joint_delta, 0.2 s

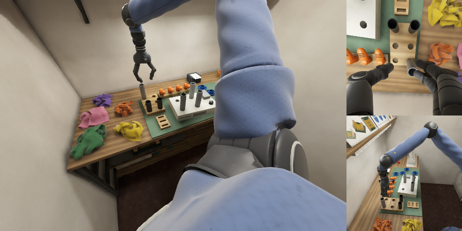R joints -41 140 27 93 -63 34 63, 799 -492 241, 0 0 -100, 39 92 0, 52, tips 0 -38 176, 15 37 178, -15 37 178. Torso joints 610. Base. Head -46 44. Camera 113 -66 629, 50 -51 -70, -72 -70 0

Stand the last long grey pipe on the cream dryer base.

R445521532444500498485501t500501500i500500500m500500500
